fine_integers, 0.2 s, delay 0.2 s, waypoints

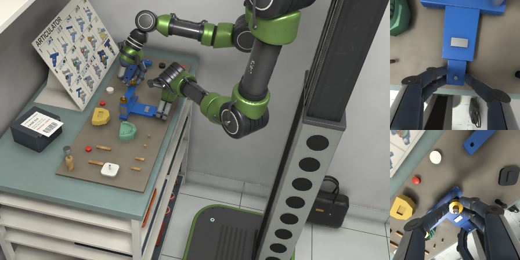R 528 -145 963, -1 -1 -100, -61 -79 2, 16, tips 0 -17 145, 12 16 146, -12 16 146. L 394 -95 889, 21 1 -98, 1 -100 -1, 28, tips 0 24 145, 12 -21 145, -12 -21 146. Base. Camera 102 1089 1947, 10 -72 -68, -97 -21 8
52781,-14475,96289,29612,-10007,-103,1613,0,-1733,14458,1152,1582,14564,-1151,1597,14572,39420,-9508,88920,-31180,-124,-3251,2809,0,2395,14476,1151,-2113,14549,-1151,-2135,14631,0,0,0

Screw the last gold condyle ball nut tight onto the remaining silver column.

52990,-14390,96419,26994,-15910,29,1924,0,-1926,14453,1151,1810,14576,-1152,1815,14594,39410,-9584,88868,-31286,-160,-3289,1315,0,2,13580,1151,-18,13753,-1151,-41,13935,-73,19,-1
